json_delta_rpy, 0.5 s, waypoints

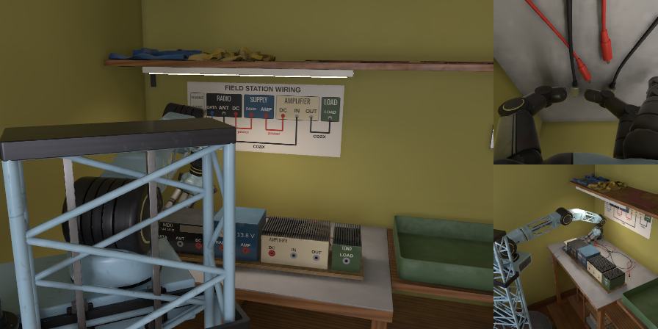R 925 -378 24, 20 26 -95, -74 68 3, 28, tips 0 -27 158, 30 124 157, 0 25 160, -30 125 157. Base. Camera -719 98 636, 88 -40 -24, -41 -91 1

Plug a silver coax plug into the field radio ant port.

{"arm": {"position": {"x": -0.9, "y": -0.8, "z": -26.2}, "thumb": {"thumb_x": 0.0, "thumb_y": -0.7, "thumb_z": 0.2}, "index": {"index_x": 0.0, "index_y": -0.5, "index_z": 0.6}, "middle": {"middle_x": 0.0, "middle_y": 0.6, "middle_z": 0.1}, "ring": {"ring_x": 0.0, "ring_y": 0.3, "ring_z": -0.2}}, "base": {"forward": -0.1, "left": 0.0, "turn_left": 0.0}}
